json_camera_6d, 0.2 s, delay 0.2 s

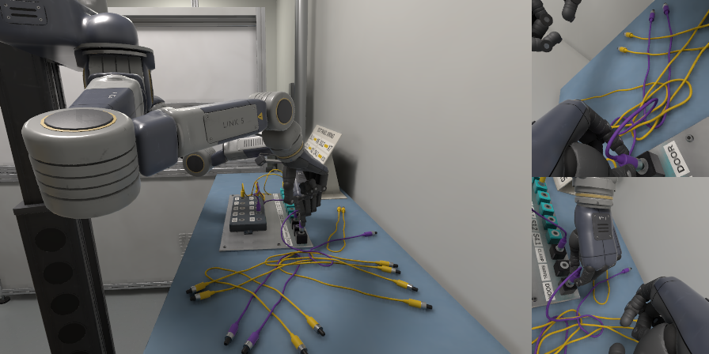R 77 59 655, 1 96 27, 70 -20 69, 10, tips 18 29 106, 18 65 108, 7 43 75, -10 40 66, -21 39 60. L 101 121 813, 11 97 24, -15 -22 96, 0, tips 16 -36 124, 16 -59 125, 7 -45 63, -10 -42 56, -22 -41 51. Base. Camera 405, -1 -96 -26
{"right": {"position": [0.077, 0.059, 0.655], "rotation": [-0.719, -0.176, 0.672, 0.695, -0.200, 0.691], "gripper": 0.010, "thumb": [0.018, 0.029, 0.106], "index": [0.018, 0.065, 0.108], "middle": [0.007, 0.043, 0.075], "ring": [-0.010, 0.040, 0.066], "little": [-0.021, 0.039, 0.060]}, "left": {"position": [0.101, 0.121, 0.813], "rotation": [-0.982, 0.146, -0.123, -0.153, -0.218, 0.964], "gripper": 0.000, "thumb": [0.016, -0.036, 0.124], "index": [0.016, -0.059, 0.125], "middle": [0.007, -0.045, 0.063], "ring": [-0.010, -0.042, 0.056], "little": [-0.022, -0.041, 0.051]}, "base": [0.000, 0.000, 0.000]}

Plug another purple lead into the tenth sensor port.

{"right": {"position": [0.077, 0.059, 0.655], "rotation": [-0.719, -0.176, 0.672, 0.695, -0.200, 0.691], "gripper": 0.010, "thumb": [0.018, 0.029, 0.106], "index": [0.018, 0.065, 0.108], "middle": [0.007, 0.044, 0.074], "ring": [-0.010, 0.040, 0.066], "little": [-0.021, 0.039, 0.060]}, "left": {"position": [0.100, 0.126, 0.814], "rotation": [-0.982, 0.144, -0.123, -0.153, -0.220, 0.963], "gripper": 0.000, "thumb": [0.018, -0.060, 0.114], "index": [0.020, -0.035, 0.115], "middle": [0.007, -0.045, 0.062], "ring": [-0.010, -0.043, 0.056], "little": [-0.021, -0.041, 0.051]}, "base": [0.000, 0.000, 0.000]}
